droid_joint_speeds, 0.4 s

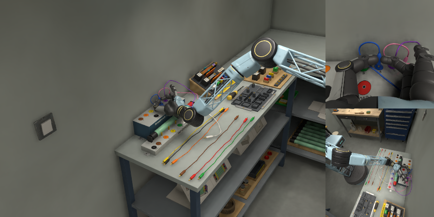R joints 23 81 41 79 8 -69 39, 1068 -73 123, 93 -37 -5, -36 -92 14, 3, tips 0 -15 159, 30 99 175, 0 11 161, -30 102 174. Torso joints 605. Base. Camera 141 1331 1099, 46 -71 -52, -86 -51 -7

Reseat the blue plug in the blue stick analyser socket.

[0.00, 0.00, 0.00, 0.00, 0.00, 0.00, 0.00, 1.00, 0.000, 0.000, 0.000, 0.000, 0.000, 0.000, 0.000, 0.000, 0.000, 0.000, 0.000, 0.000, 0.000, 0.000, 0.000, 0.000]
